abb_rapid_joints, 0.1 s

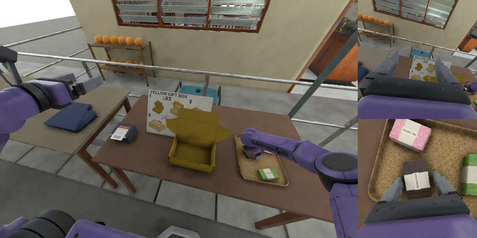R joints 91 25 44 63 -82 -66 -52, 639 -330 25, 24 -41 -88, -87 -49 0, 80. L joints 144 116 80 142 51 72 12, 433 391 527, 98 -3 -19, -2 -100 4, 94. Torso joints 788. Base. Camera 130 18 727, 69 15 -71, 22 -98 0
T_ROB_R: MoveAbsJ [91.1,24.9,44.4,63.2,-81.6,-66.0,-51.6], vmax, fine, tool0;
T_ROB_R: g_MoveTo 79.6;
T_ROB_L: MoveAbsJ [143.8,116.2,80.4,142.4,51.3,71.6,11.8], vmax, fine, tool0;
T_ROB_L: g_MoveTo 94.0;
Set_torso [788.0];
Set_base [0.0,0.0,0.0];

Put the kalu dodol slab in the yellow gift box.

T_ROB_R: MoveAbsJ [91.0,24.9,44.4,63.0,-81.5,-66.0,-51.7], vmax, fine, tool0;
T_ROB_R: g_MoveTo 53.6;
